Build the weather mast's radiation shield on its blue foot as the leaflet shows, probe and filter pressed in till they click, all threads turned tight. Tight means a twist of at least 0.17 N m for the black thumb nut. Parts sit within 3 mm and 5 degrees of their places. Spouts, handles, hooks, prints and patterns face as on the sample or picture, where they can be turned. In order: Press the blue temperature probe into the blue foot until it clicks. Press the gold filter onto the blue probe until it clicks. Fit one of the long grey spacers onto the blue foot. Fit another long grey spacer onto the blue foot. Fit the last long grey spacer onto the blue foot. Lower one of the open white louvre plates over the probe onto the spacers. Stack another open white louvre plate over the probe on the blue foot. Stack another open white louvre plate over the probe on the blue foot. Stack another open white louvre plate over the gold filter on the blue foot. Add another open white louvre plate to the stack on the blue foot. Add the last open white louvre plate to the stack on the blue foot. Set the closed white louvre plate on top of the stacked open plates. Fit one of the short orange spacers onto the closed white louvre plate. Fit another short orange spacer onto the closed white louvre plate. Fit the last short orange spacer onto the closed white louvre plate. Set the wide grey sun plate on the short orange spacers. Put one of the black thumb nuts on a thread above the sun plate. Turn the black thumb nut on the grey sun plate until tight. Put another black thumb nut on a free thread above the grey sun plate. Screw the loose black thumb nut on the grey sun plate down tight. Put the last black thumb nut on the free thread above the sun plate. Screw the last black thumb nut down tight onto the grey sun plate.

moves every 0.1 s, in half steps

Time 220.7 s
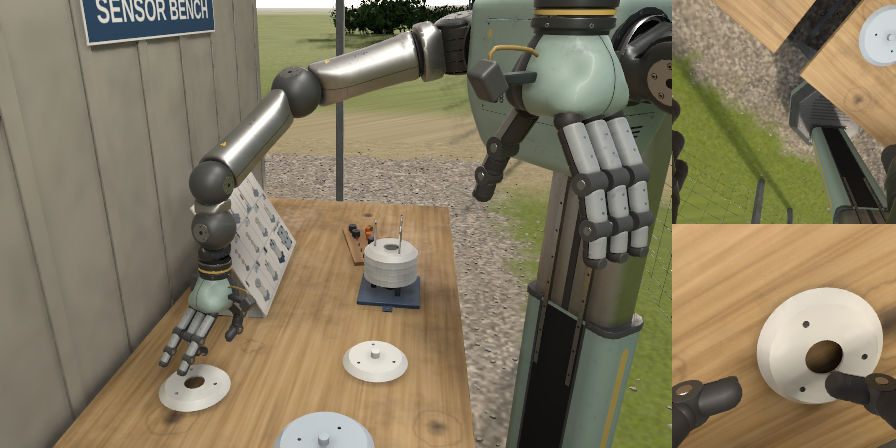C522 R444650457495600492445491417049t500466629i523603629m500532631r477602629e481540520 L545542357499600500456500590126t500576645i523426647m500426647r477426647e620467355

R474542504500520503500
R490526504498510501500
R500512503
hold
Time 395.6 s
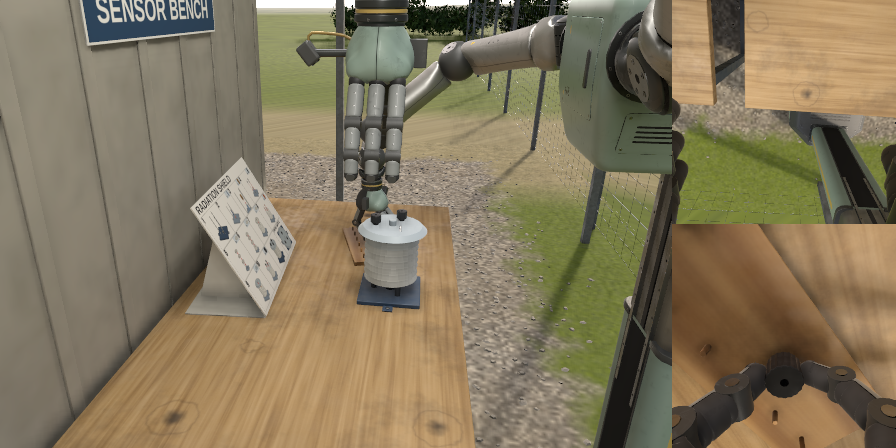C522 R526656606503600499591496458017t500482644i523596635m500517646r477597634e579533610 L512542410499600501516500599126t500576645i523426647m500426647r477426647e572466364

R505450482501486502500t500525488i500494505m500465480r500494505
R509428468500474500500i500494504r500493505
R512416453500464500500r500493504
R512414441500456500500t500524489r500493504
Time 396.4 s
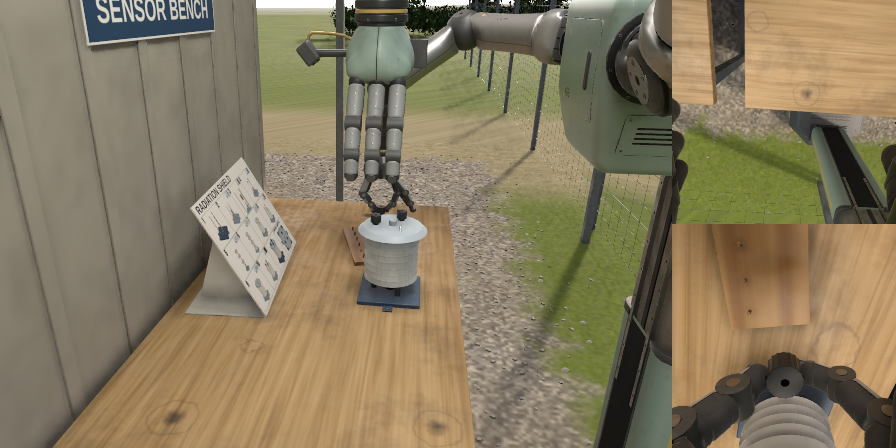C522 R530624583503600501598497519017t500482644i523584643m500517646r477582644e584515615 L512542410499600501516500599126t500576645i523426647m500426647r477426647e572466365

R517432419502446499500r500496502e476458481
R518438418500448500500e476460479
R518442412499452498500e470466475
R520448411499458498500e465470469
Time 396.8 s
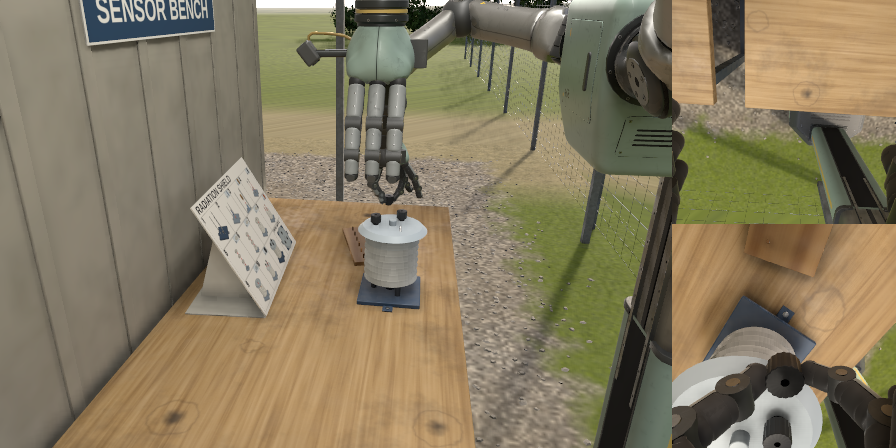C522 R533610564503600502584497554017t500482644i523584643m500517646r477579645e579506611 L512542410499600501516500599126t500576645i523426647m500426647r477426647e572467365

R519456406500468500500e458472465
R519464406500478500500e453478456
R519474403499488498500e448484447
R520488408499496498500
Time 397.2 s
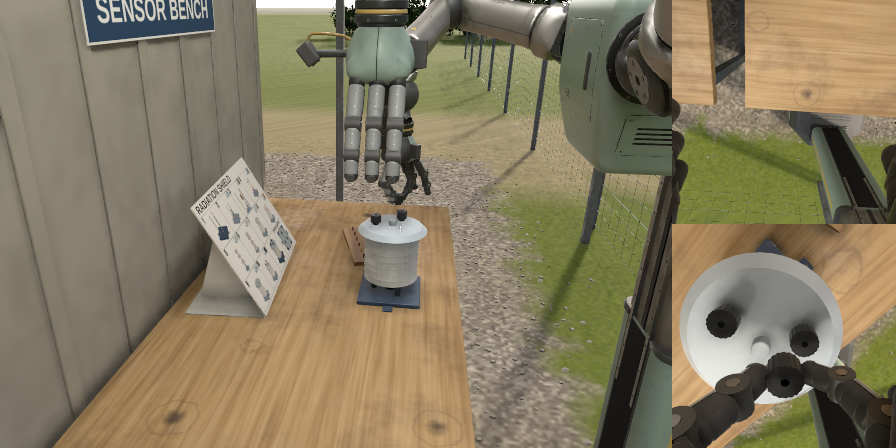C522 R537604544502600503575496566017t500482644i523584643m500517646r477579645e569501602 L512542410499600501516500599126t500576645i523426647m500426647r477426647e572466365

R518504420
R514520443
R508522469
R504518489
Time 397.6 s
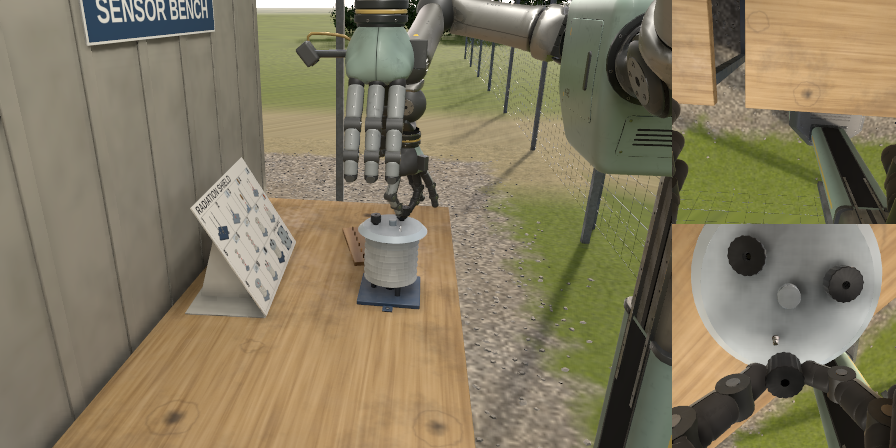C522 R539608533503600503575496566017t500482644i523584643m500517646r477579645e561503593 L512542409499600501516499599126t500576645i523426647m500426647r477426647e572466365

R503510500
R504504502
hold
hold
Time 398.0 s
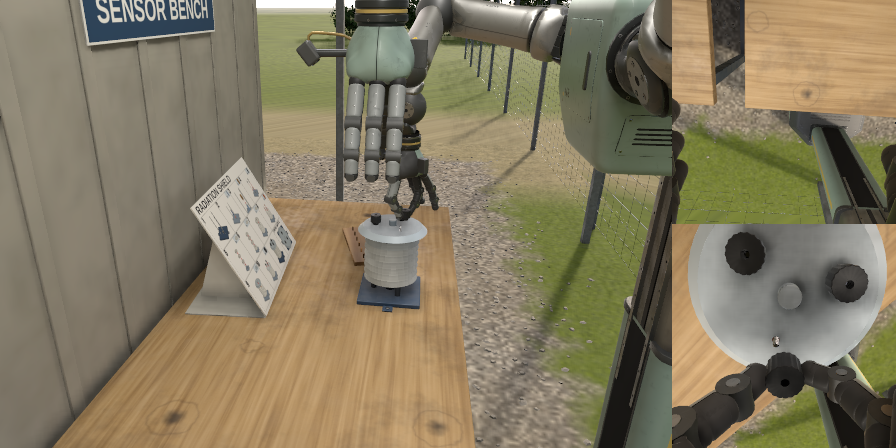C522 R539609533503600502575497566017t500482644i523584643m500517646r477579645e561504593 L512542410499600501516500599126t500576645i523426647m500426647r477426647e572467365

R494502502
R489508502502500499500
R491512502
R497512503
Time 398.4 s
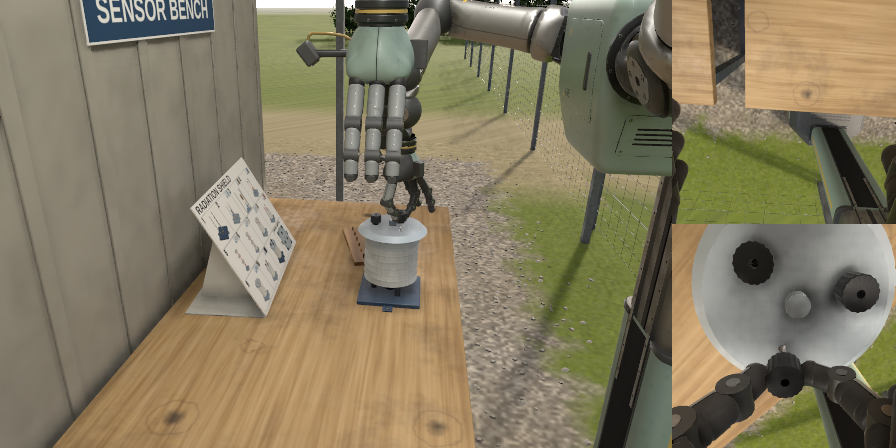C522 R537611533504600503575495566017t500482644i523584643m500517646r477579645e560505592 L512542410499600501516499599126t500576645i523426647m500426647r477426647e572467365

R500508503
R501506502
R503506500
R503510500
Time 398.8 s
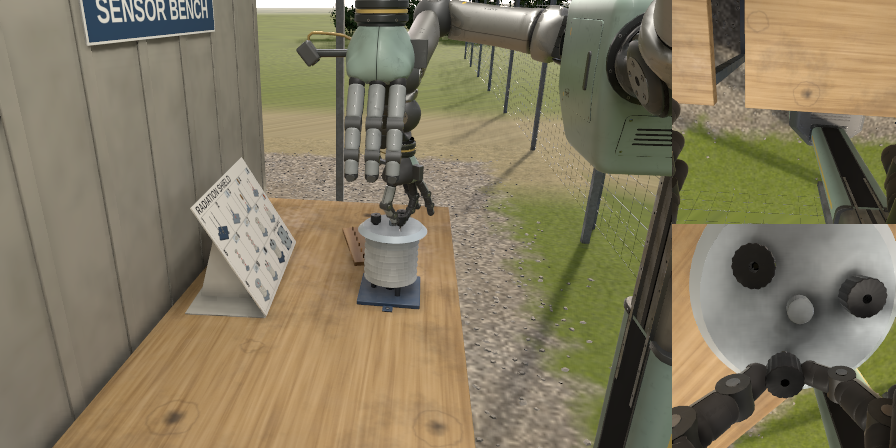C522 R537613533503600503575496566017t500482644i523584643m500517646r477579645e559506591 L512542410499600501516500599126t500576645i523426647m500426647r477426647e572467365

R503510500
R503510500
R501508502
R501506502
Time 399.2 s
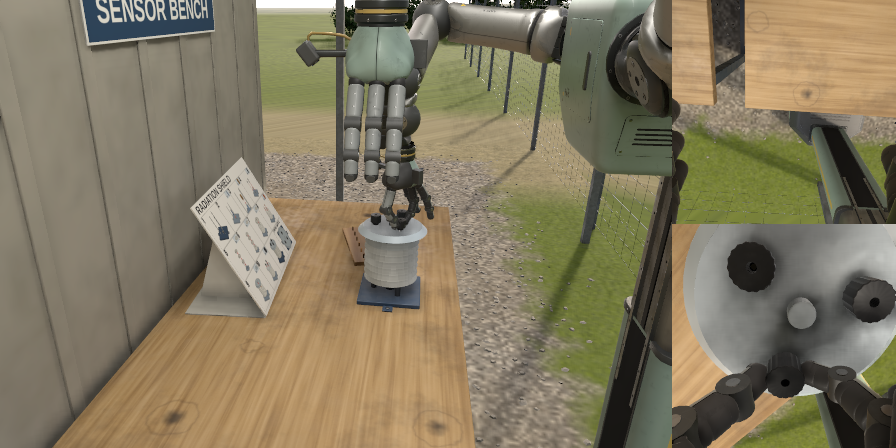C522 R537615533503600503575495566017t500482644i523584643m500517646r477579645e559508591 L512542410499600501516499599126t500576645i523426647m500426647r477426647e572467365

hold
R503500500
hold
hold
R501500502500520500500
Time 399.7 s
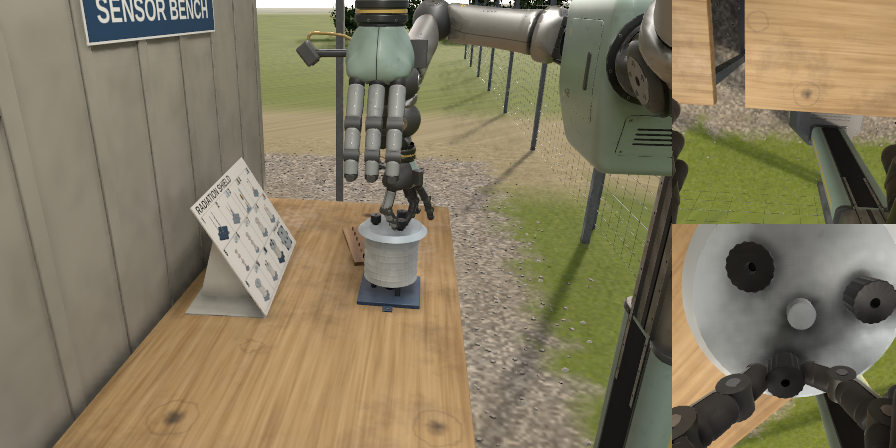C522 R537615533503600503576496564017t500482644i523584643m500517646r477579645e559508591 L512542410499600501516500599126t500576645i523426647m500426647r477426647e572467365

R501498502500544500500
R503498500500570500500e502506506
R501498502499592498500
R503498503499604498500
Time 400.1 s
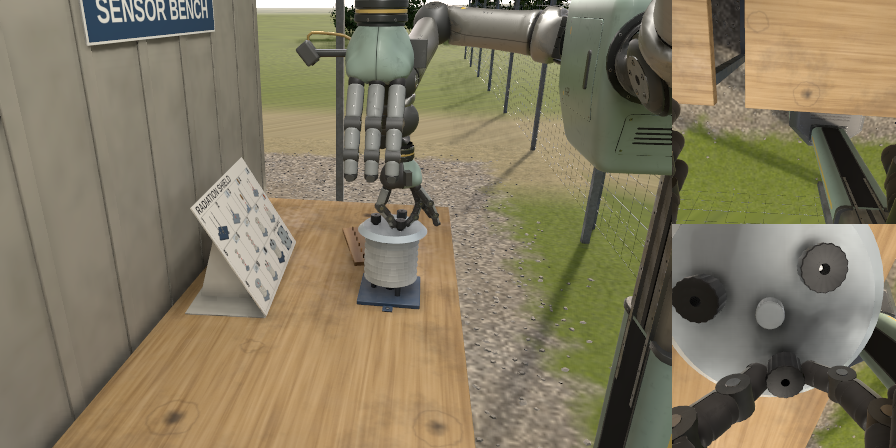C522 R537615533505600500599495513017t500482644i523584643m500517646r477579645e560510593 L512542410499600501516500599126t500576645i523426647m500426647r477426647e572466365

R504498502500608500500
R504498502500610500500e510514515
R504498502500608500500
R504498502500606500500
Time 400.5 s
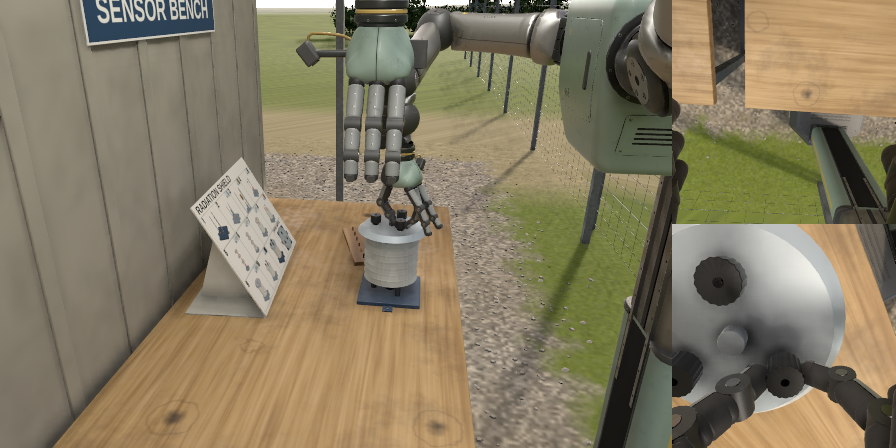C522 R537615533503600497578496437017t500482644i523584643m500517646r477579645e562514596 L512542410499600501516499599126t500576645i523426647m500426647r477426647e572466365

R503498500500606500500
R504498499499606498500e508516512
R504498499499608498500
R504498499500608500500e503498503
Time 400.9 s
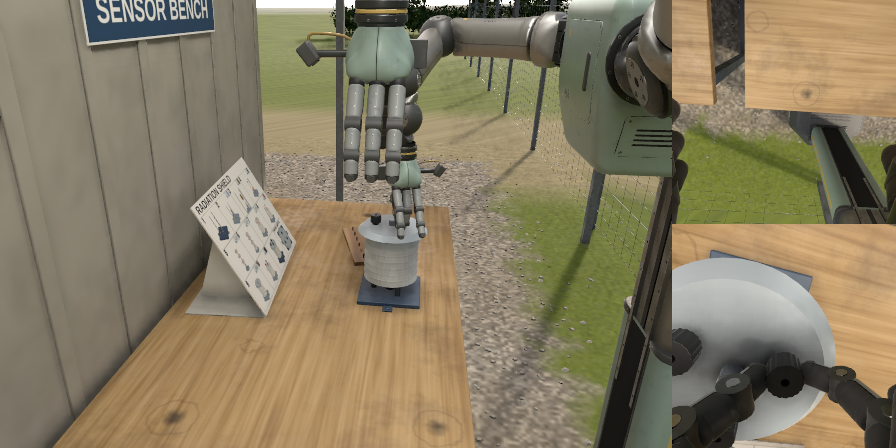C522 R537615533501600496509496400017t500482644i523584643m500517646r477579645e564518599 L512542410499600501516500599126t500576645i523426647m500426647r477426647e572467365

R504498499500606500500e500488500
R504498499500606500500
R503498497500602500500t500518492i500504498m500472487r500499500e500508500
R503498497497578500500t500506498i500501499m500490497
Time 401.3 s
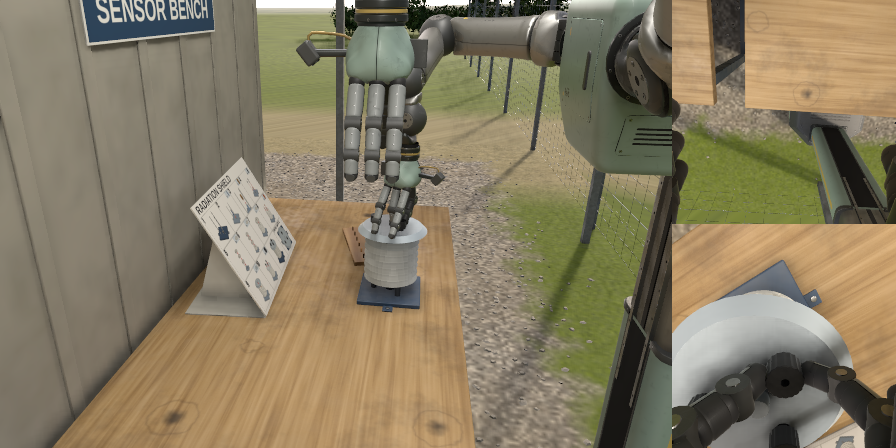C522 R537615533497600497438496422018t500482644i523585643m500517646r477578645e564517599 L512542410499600501516500599126t500576645i523426647m500426647r477426647e572466365

R502498499497552500500t500499500i500499500m500500501r500501500
R502498499500524500500i500499501m500501500r500501500
Ri500497502
Rt500500499m500501499
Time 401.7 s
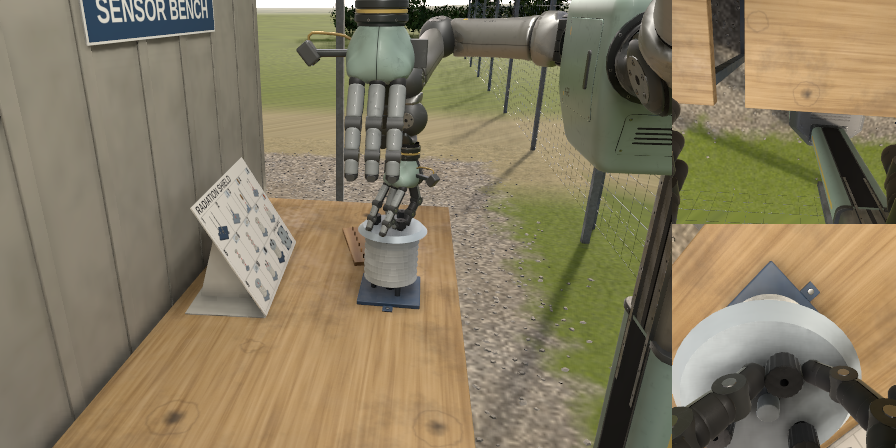C522 R537615533497600497426496433022t500479644i523583644m500519646r477579645e564518599 L512542410499600501516500599126t500576645i523426647m500426647r477426647e572466365

R503500500500500500500t500497500i500503499m500503500r500504498
Rt500497500i500505497m500504500
R503498500500494500500t500497500m500503500
R503498503500466500500t500499500i500504497r500504498
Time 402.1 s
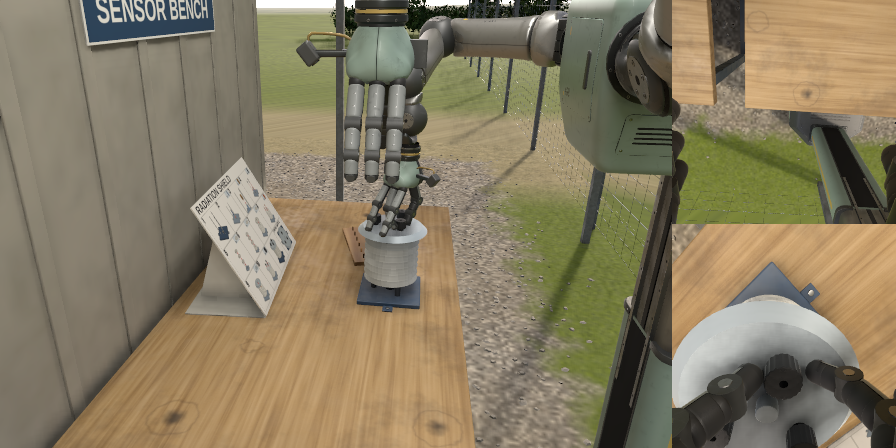C522 R537615533497600497430496429028t500476644i523586642m500522646r477582643e564518599 L512542410499600501516500599126t500576645i523426647m500426647r477426647e572466365

R503500503498434501500t500499500i500510493r500512493e503488503
R503500503500412503500i500509494m500501500r500513492
R501498502501402502500t500499500i500514489r500514490
R501498502500398500500i500509493r500509492
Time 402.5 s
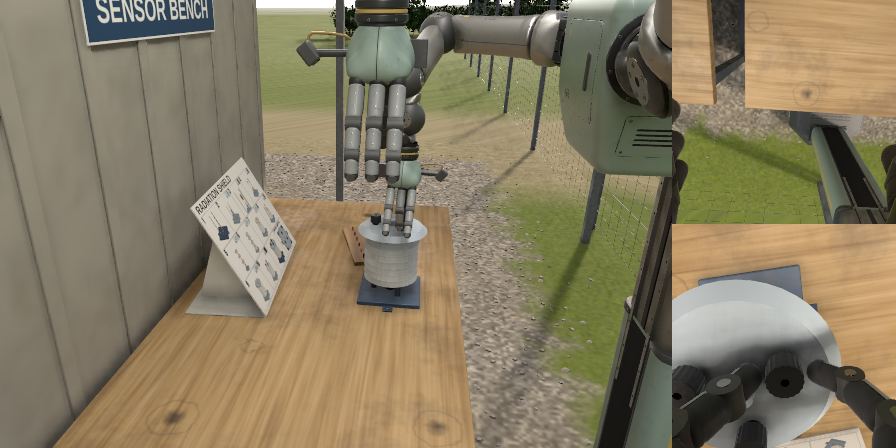C522 R537615533499600496489496401029t500476644i523596634m500523646r477597635e564516599 L512542410499600501516500599126t500576645i523426647m500426647r477426647e572467365

R503500500500396500500i500506495r500507494e493486492
R503498500501398502500i500504496r500504496
R500498500501398502500t500499501
R501500502500396500500i500503497r500504496e488484484
